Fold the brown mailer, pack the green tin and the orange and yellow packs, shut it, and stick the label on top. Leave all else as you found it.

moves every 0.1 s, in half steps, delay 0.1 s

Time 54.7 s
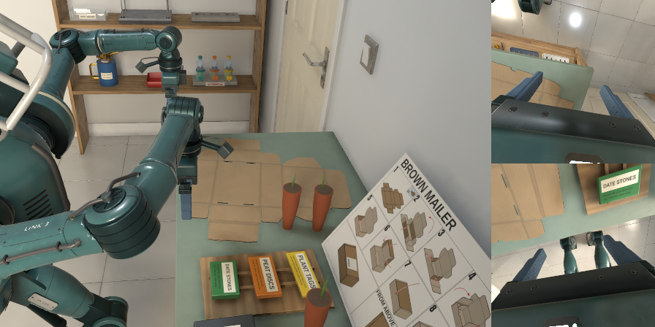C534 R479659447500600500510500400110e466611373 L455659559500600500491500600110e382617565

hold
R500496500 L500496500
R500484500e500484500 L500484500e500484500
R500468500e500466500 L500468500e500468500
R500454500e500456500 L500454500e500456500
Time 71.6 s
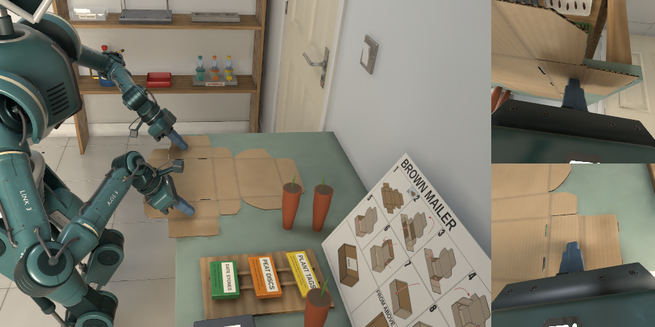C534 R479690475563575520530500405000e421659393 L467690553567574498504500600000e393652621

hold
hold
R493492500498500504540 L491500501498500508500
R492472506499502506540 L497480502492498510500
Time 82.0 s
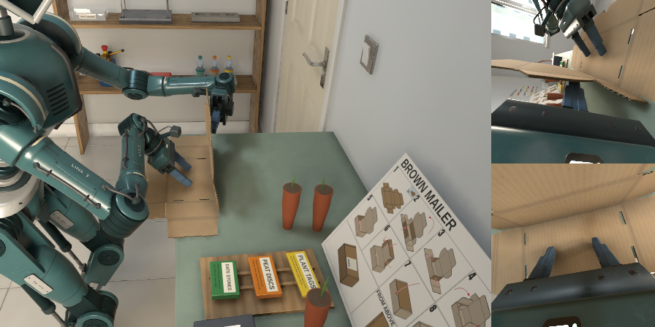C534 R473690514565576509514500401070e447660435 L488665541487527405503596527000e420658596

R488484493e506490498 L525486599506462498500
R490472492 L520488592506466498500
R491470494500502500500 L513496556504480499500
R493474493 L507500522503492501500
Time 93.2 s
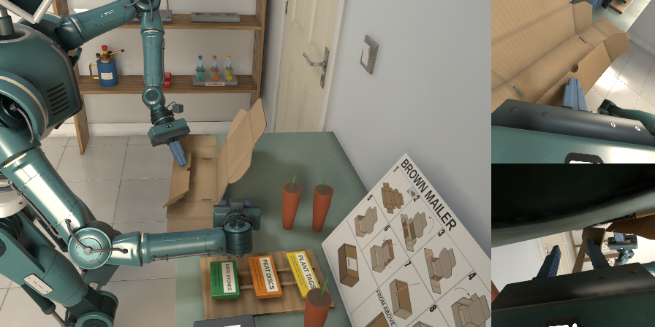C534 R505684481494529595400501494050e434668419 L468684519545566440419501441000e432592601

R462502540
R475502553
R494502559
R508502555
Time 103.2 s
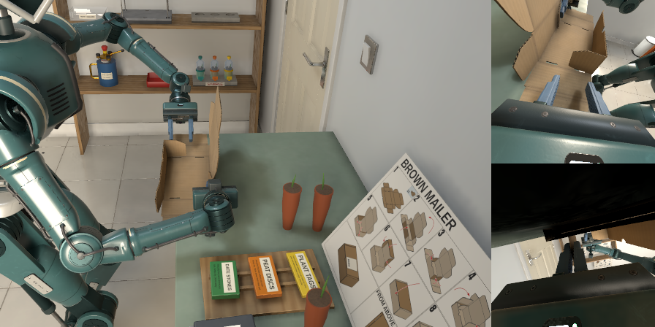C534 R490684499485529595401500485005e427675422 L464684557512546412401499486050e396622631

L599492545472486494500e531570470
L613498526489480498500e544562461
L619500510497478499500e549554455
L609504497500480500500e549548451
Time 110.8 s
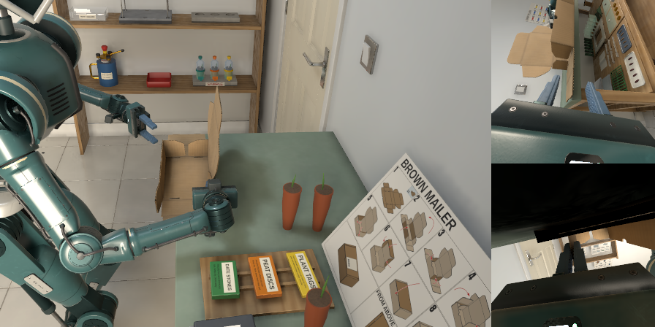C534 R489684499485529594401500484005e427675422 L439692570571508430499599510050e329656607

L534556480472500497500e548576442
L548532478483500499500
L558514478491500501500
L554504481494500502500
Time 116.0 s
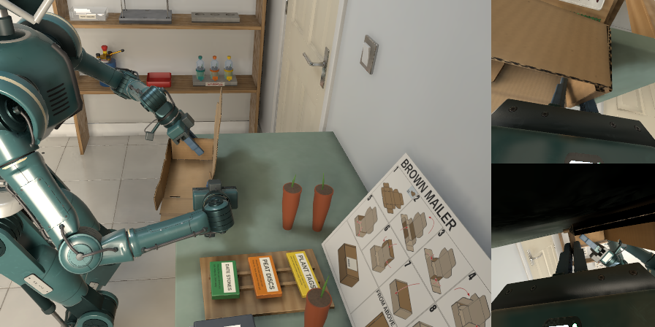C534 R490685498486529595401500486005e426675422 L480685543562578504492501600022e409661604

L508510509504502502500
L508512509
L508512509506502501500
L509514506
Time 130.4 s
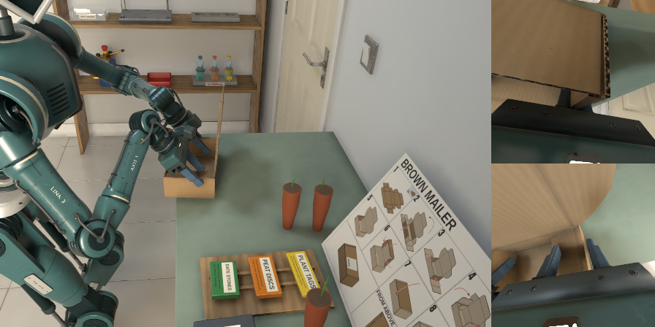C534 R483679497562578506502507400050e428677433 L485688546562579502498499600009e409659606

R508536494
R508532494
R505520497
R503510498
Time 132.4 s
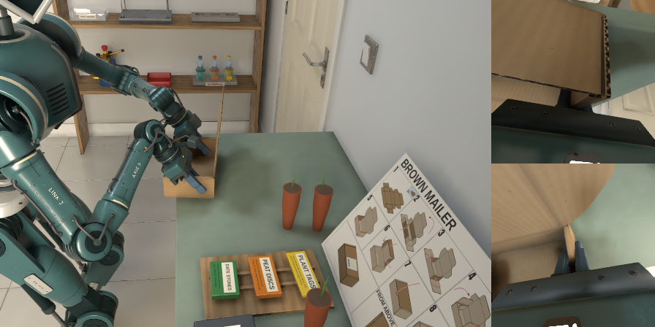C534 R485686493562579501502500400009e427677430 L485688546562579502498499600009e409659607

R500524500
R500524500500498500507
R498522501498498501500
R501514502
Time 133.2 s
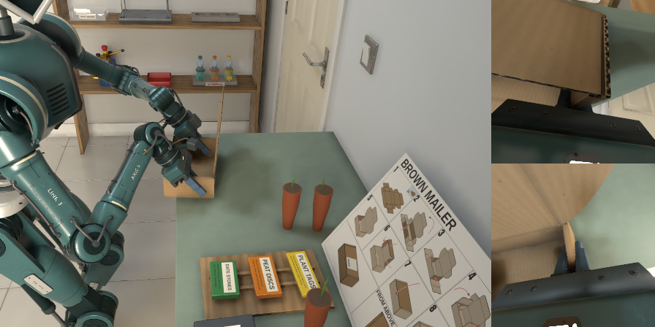C534 R485688493562578501502500400010e426678430 L485688546562579502498499600009e409659607

R506512491477500501500
R507514488479500502500
R507510493486500500500e513492501
R506514494e507494496
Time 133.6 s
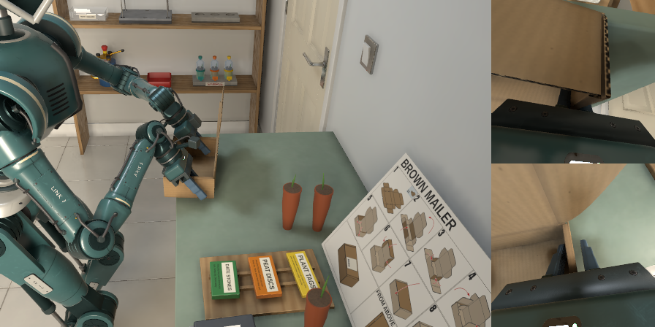C534 R485689492561579492502489401033e428677431 L485688546562579502498499600009e409659607

R507516496
R505518497
hold
hold
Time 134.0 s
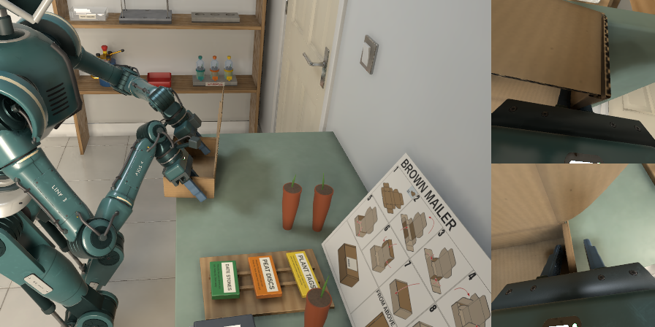C534 R485689492561579491502487401041e429676431 L485688546562579502498499600009e409659606

hold
hold
R507496503505500497540
R504474507512498499500
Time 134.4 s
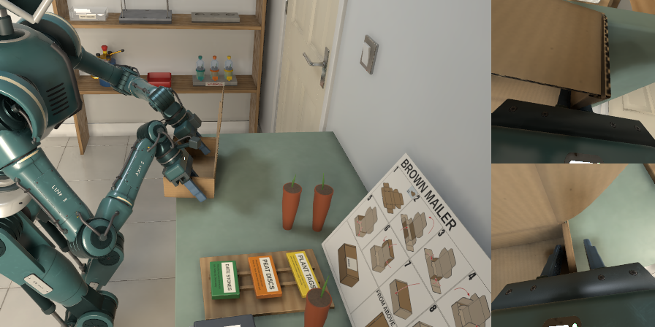C534 R485689492560579491502487401041e429676431 L485688546562579502498499600009e409659606

R494450506514490503500
R479432502509480511500
R473426492505468518500
R471428481499458524500e533470481
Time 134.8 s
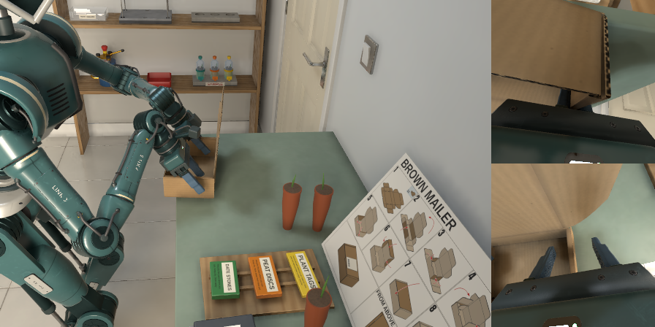C534 R483678492556583503513496401074e431675431 L485688546562579502498500600009e409659607

R482444462492446524500e541450449
R499458441485434524500e543424409
R514476423478426522500e534400381 L499508498500500500500
R522484411474420519500e521380373 L501508497500498500500
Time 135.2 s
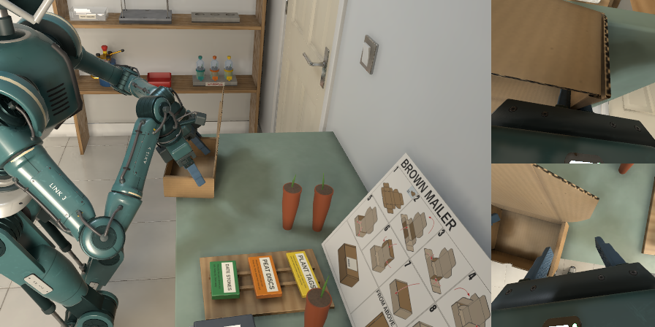C534 R480667483536592516554494416081e439665420 L485688546562579502498500600009e409659607

R525490404473418520500e508378389 L501508494500496500500
R527488400473418520500e499394419 L502508492498492501500
R527488400474418519500e496422450 L502508489498490501500
R527490403474418519500e498438468 L502508489500490500500
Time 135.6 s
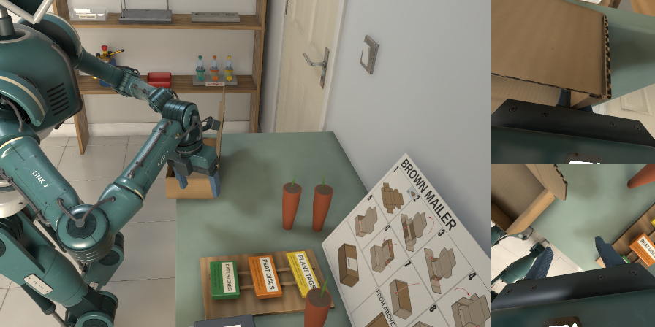C534 R486664462514598512593491464081e441640397 L485688546562579504494500600009e410660605

R522506418479432516500e498456479 L502508489498492501500
R517522436483446511500e496466483 L502508489498492501500
R510546465490468507500e493490490 L502508492500494500500
R504560485 L500508493498496501500
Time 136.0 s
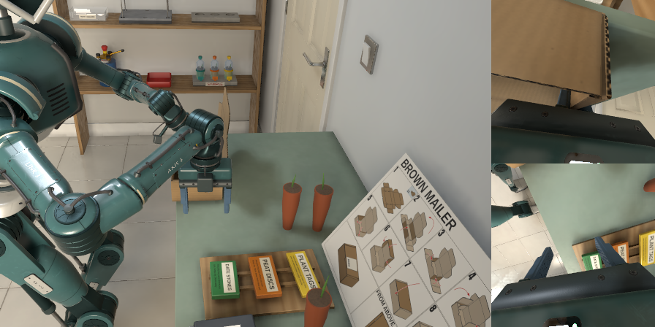C534 R490667446501600501600499510081e441630392 L485688544561578508487500599009e412662602

R501546497 L499508496498498501500
R502516499499500498500
hold
hold
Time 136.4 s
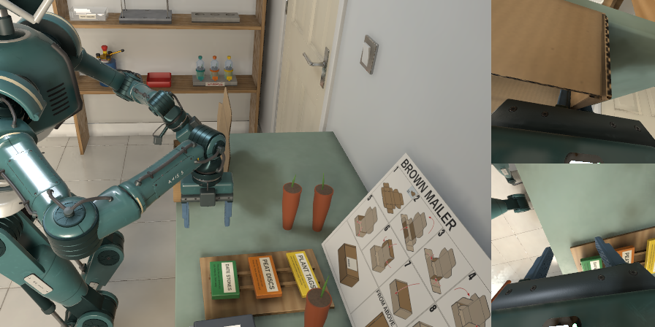C534 R491674445500600500599500512081e439632391 L485688543561578509486500599009e412662601

hold
hold
hold
R501500502
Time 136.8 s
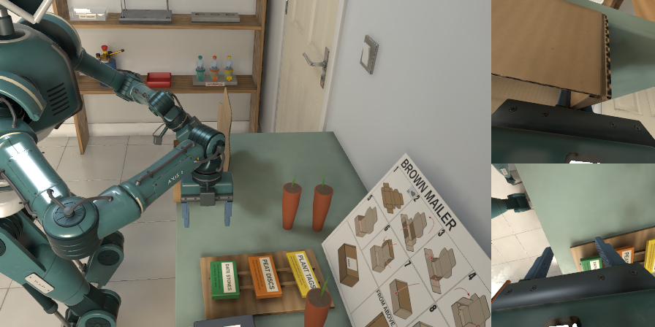C534 R491674445500600500599500512081e439631391 L485688543561578509486500599009e412662601

hold
hold
hold
B500498500
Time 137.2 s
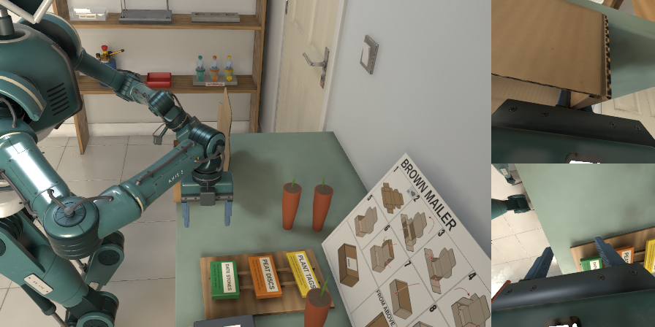C534 R491674446500600500599500512081e440632391 L485688543561578509486500599009e412662601

B502493500
R502502499 B504486500
B506479500
B507473500
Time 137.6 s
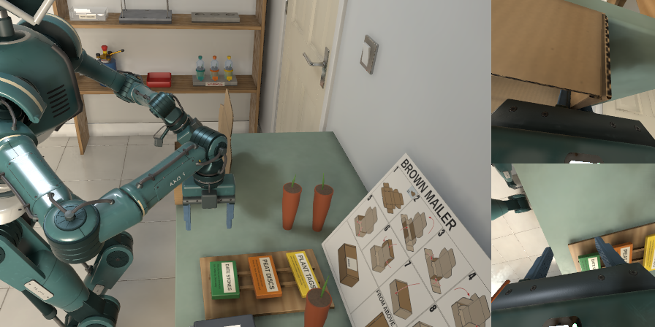C534 R492674442500600500599500512081e441632389 L487688540561578509486500599009e413662598

B508469500
B508467500
B508467500
B508468500
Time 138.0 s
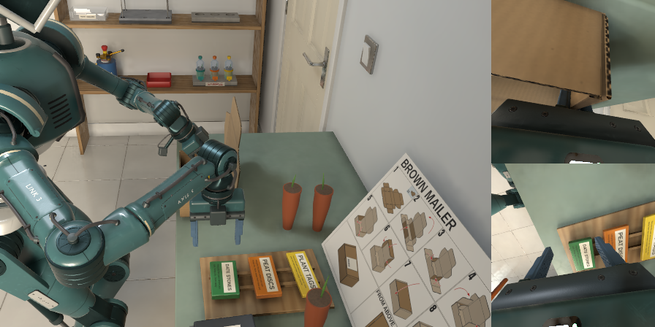C534 R498674427500600500599500512081e447632373 L493688525561578509486500599009e420662583

B507472500
B506477500
B505483500
B503490500
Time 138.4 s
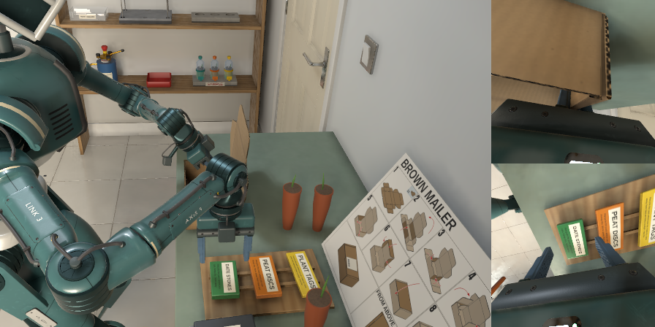C534 R502674418500600500599500512081e450632365 L497688516561578509486500599009e423662574

hold
hold
hold
hold
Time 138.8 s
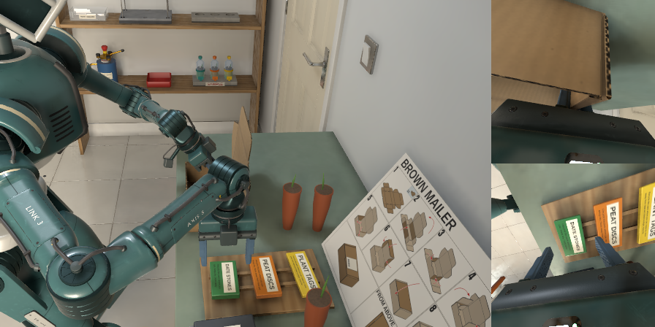C534 R503674417500600500599500512081e452632362 L498688514562578508486500599009e424662572

hold
R498526501 L500500500500500500500
R495550503
R495558503
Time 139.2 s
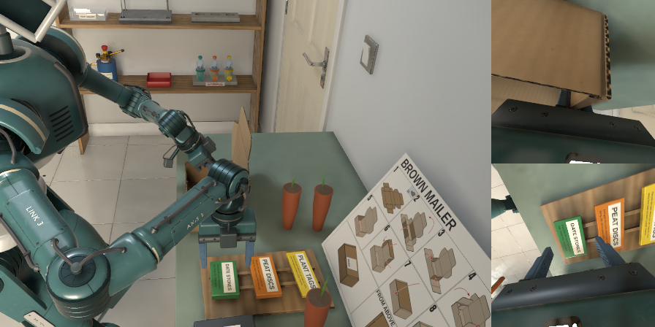C534 R503678417500600500599500512081e451632362 L498688514561578509486500599009e424662572

R497550502
R498540501
R500528500
R500514500
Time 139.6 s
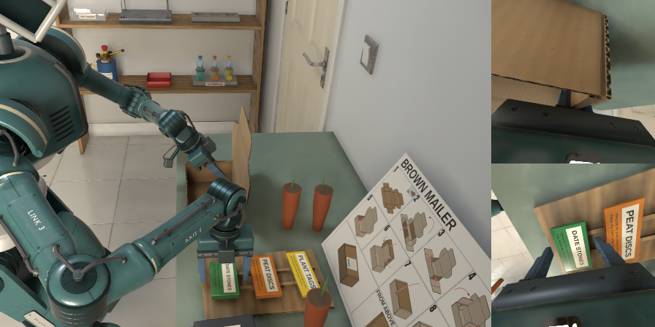C534 R502688417500600500599500512081e450636363 L498688514561578509486500599009e424662572

hold
hold
hold
hold
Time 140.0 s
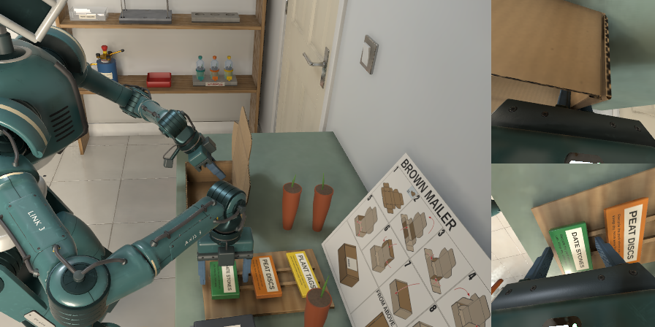C534 R502689417500600500599500512081e450637363 L498688514561578509486500599009e424662572

hold
hold
hold
R500500500500498500460
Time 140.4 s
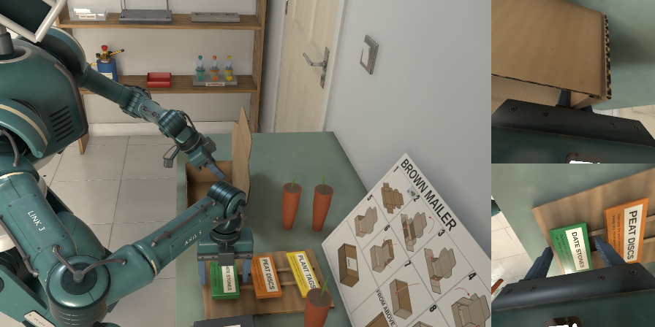C534 R502689417500600500599500512081e450637363 L498688514561578509486500599009e424662572

R500500500500498500460
R500500500500500500460
R500500500500502500460
R500500500500500500460
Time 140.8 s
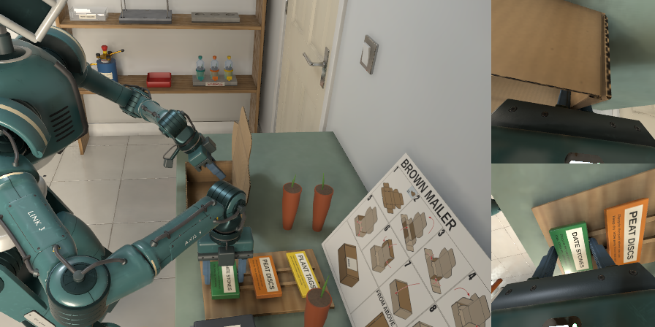C534 R502689417500600500599500512058e450637363 L498688514561578509486500599009e424662572

R498500501500500500490
R498500501500500500490
R500500500500500500490
hold
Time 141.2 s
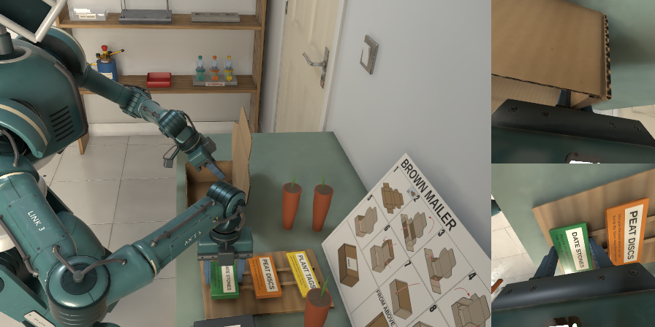C534 R502689417500600500599500512057e450637363 L498688514561578509486500599009e424662572

hold
hold
hold
R500464500 L500500500500500500537
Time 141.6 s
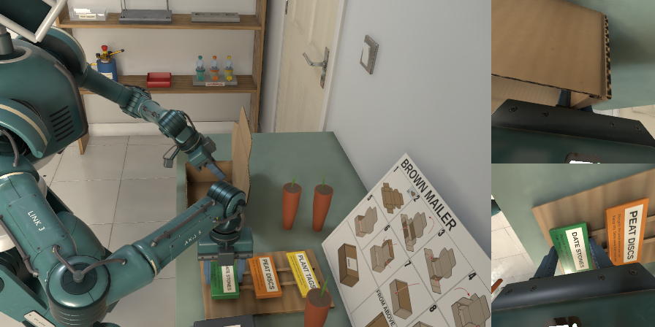C534 R502689417500600500599500512057e450637363 L498688514562578509486500599009e424662572

R498428504 L500494500
R493418522 L498466504
R487432545 L494436506
R477448578500498500500 L493424507497500499500
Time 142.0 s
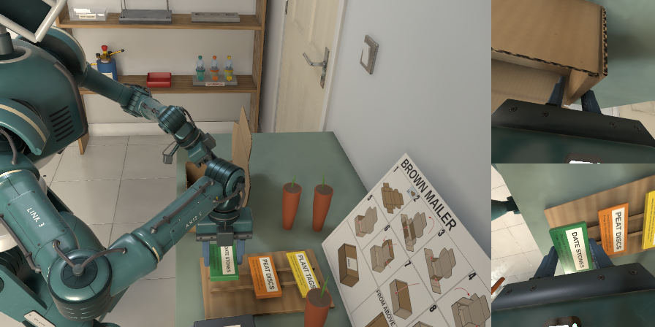C534 R501675420500600500599499512057e451633363 L497683515562578509486500599033e425661572

R472462603e549480549 L489426509491498501500
R472478617e556474563 L487438516474492505500
R477490621e557476575 L482450519456486505500
R484498624e553490587 L478458522441482505500
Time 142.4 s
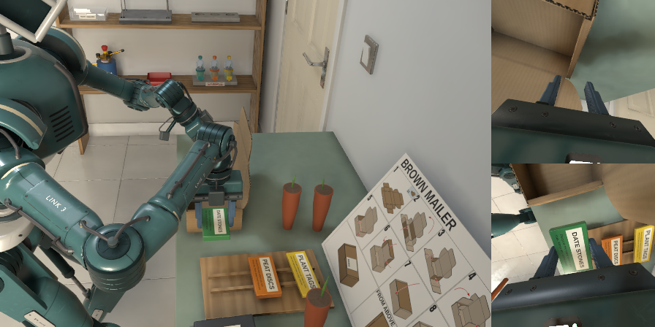C534 R495668442501600500599499513057e461630373 L494668517560580500482513598046e427657574

R488502619e545498593 L478464524433478508500
R488504619e538504600 L478464524429478509500
R490504622 L479462526428478507500
R490504622 L479460526431478508500
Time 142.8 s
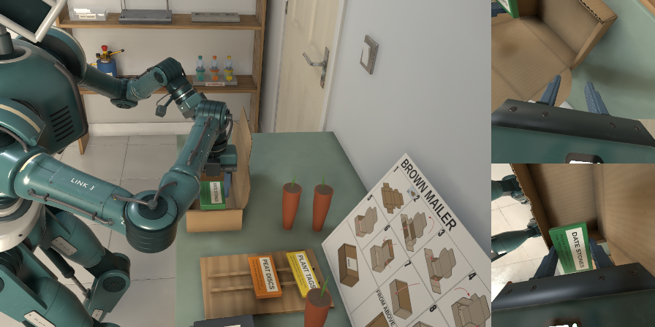C534 R492669468500600499599500513057e471629394 L489660522559575470467556576046e414660582

R489504613 L482460527430476510500
R492502570 L488464525433478515500
L496470522438482522500
L511476517443488533500
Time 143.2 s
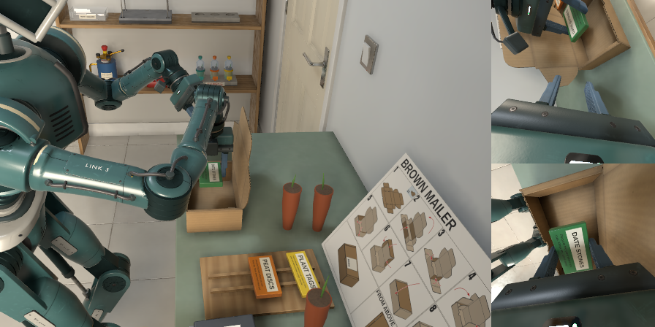C534 R489669487500600499599500513057e474629414 L486652528560558445451581533046e399663585

L522484512447494543500
L531490511451498552500
L536492507454502557500
L539492505455504559500
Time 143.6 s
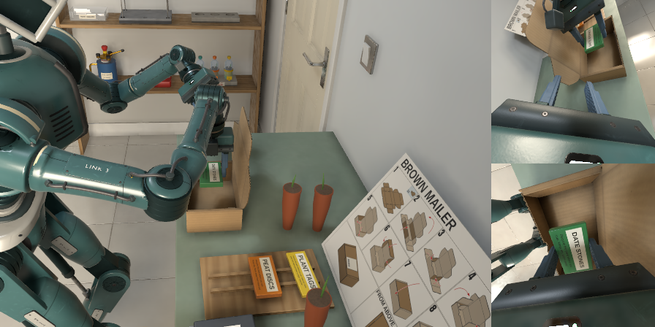C534 R489669487501600500599499513057e474629414 L490649530544550426425567500046e403665583

L541492504455504559500
L540490507455502559500
L542488508455502559500
L542488508455504559500
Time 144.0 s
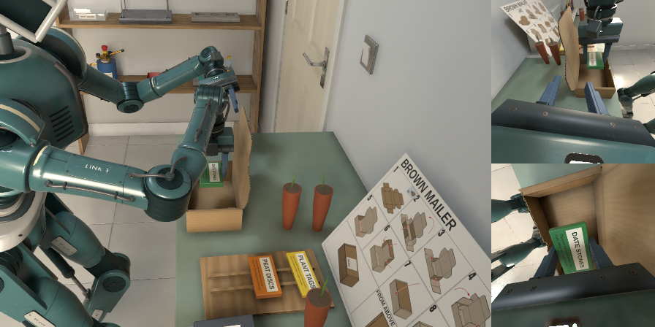C534 R489669487501600500599499513057e474629414 L499646531522536409404526487046e417661578

L539488508459502554500
L525494505474500534500
L510498501491500511500
hold
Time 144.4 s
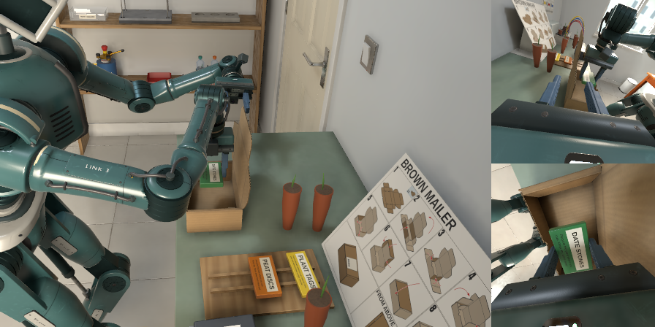C534 R489669487501600500599499513057e474629414 L505644533511518402401491487046e428657573

L500500500
hold
hold
hold
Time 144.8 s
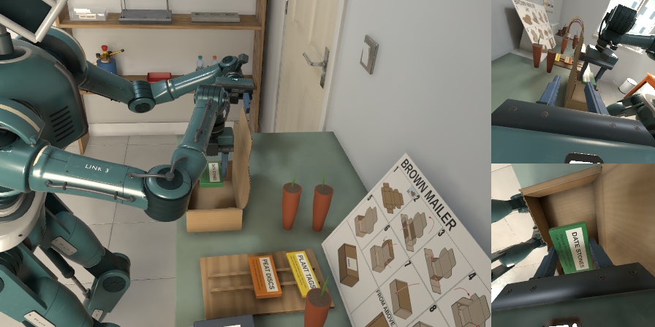C534 R489669487501600500599500513057e474629414 L505644532511518402401492487046e428657573

R498532501
R497564499
R497578499
R497572499
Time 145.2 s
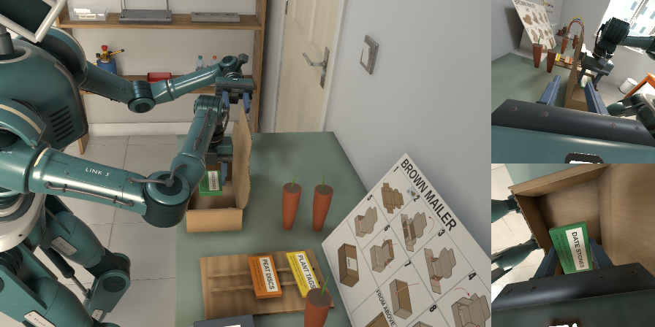C534 R489678487500600500599500513057e474632414 L505644533512518402401492487046e428658573

R497558499
R497544499
R499530498
R500522500
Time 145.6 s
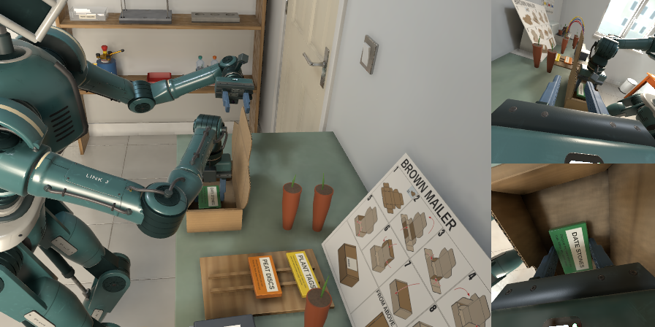C534 R489690487500600500599500513057e472639413 L505644533512518402401492487046e428657573

R500510500
hold
hold
R500500500500500500521
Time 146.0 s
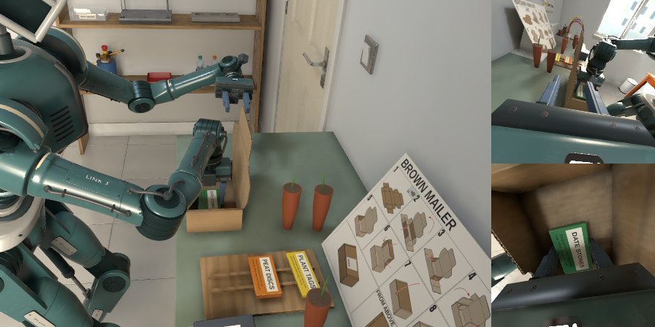C534 R489692487501600500599499513057e471640413 L505644533512518402401492487046e428657573

hold
hold
hold
hold
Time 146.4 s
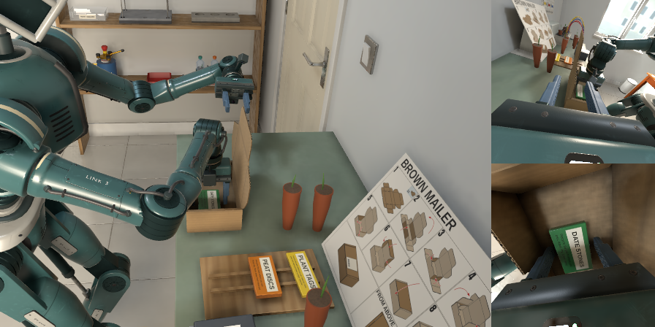C534 R489692487501600500599499513078e471640413 L505644533512518402401492487046e428657573

hold
hold
hold
R502480499
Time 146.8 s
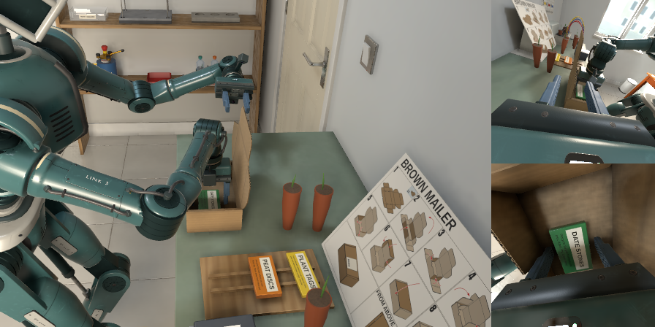C534 R489692487501600500599499513078e471640413 L505644533512518402401492487046e428657573

R501444494
R501420490e513458491
R501416487
R503426472
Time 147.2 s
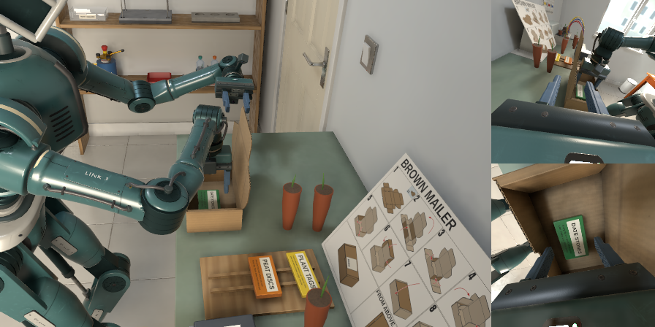C534 R489679485501600500599499513078e473635412 L505644533512518402401492487046e428657573

R505440449
R507462421e497462427
R510480395e486464399
R513492379
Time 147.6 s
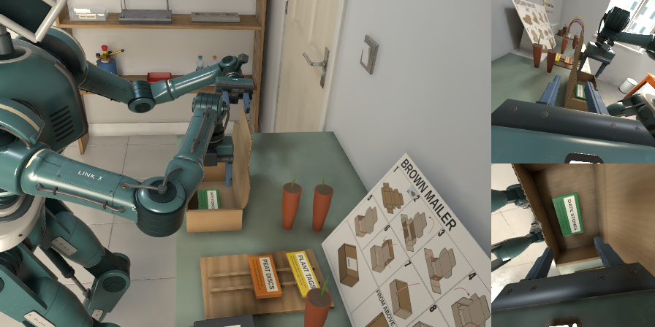C534 R490668472501600500599499513078e473628403 L505644533512518402401492487046e428657573

R513496371
R521498376
R535498383
R557498395498498501500
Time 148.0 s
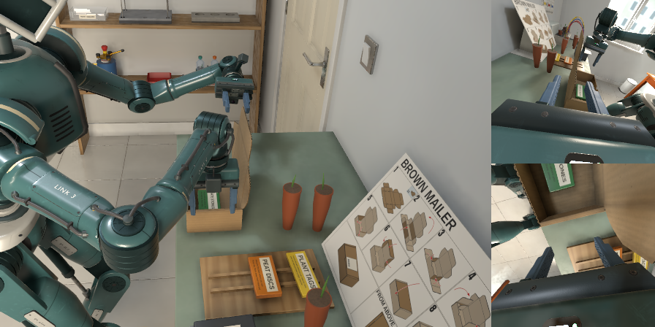C534 R495667446501600500599499513078e466625379 L505644532512518402401492487046e428657573

R577498406
R593496419500496500500
R607496426
R594512442499496498500
